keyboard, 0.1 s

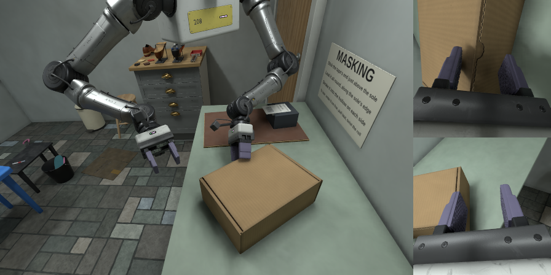R -141 353 376, 46 29 -84, -87 0 -48, 50. L 72 462 494, -8 63 -78, -33 72 61, 54. Base. Camera 564, -6 60 80, 100 9 0

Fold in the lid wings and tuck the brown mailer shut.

L> f2 x1
